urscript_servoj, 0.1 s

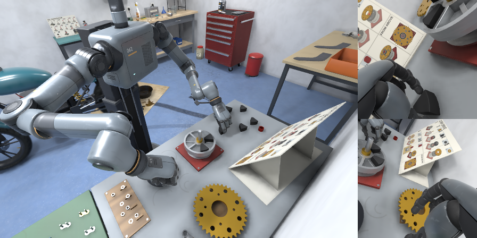R joints -8 78 10 110 96 -62 -28, 500 -420 190, 0 0 -100, 77 64 1, 20, tips 17 21 124, 26 72 125, 6 44 75, -13 40 66. L joints 23 31 -50 105 12 -56 18, 562 40 33, 23 12 -97, -73 67 -9, 23, tips 17 -20 124, 26 -74 125, 6 -44 74, -13 -40 66. Torso joints 733. Base. Camera 689 -621 668, -39 65 -66, 88 47 -6
servoj([-0.1388, 1.3624, 0.1772, 1.9277, 1.6788, -1.0903, -0.4812]) # right
rq_move(201) # right
set_thumb([0.017, 0.021, 0.124]) # right
set_index([0.026, 0.072, 0.125]) # right
set_middle([0.006, 0.044, 0.075]) # right
set_ring([-0.013, 0.040, 0.066]) # right
servoj([0.3940, 0.5471, -0.8805, 1.8286, 0.2079, -0.9760, 0.3061]) # left
rq_move(195) # left
set_thumb([0.017, -0.020, 0.124]) # left
set_index([0.026, -0.074, 0.125]) # left
set_middle([0.006, -0.044, 0.074]) # left
set_ring([-0.013, -0.040, 0.066]) # left
set_torso([0.733])
set_base([0.000, 0.000, 0.0000])

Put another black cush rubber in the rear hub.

set_index([0.025, 0.072, 0.125]) # right
set_middle([0.006, 0.044, 0.074]) # right
servoj([0.3937, 0.5462, -0.8813, 1.8260, 0.2057, -0.9721, 0.3065]) # left
rq_move(191) # left
set_thumb([0.017, -0.018, 0.123]) # left
set_middle([0.006, -0.044, 0.075]) # left
set_base([0.000, 0.000, 0.0002])
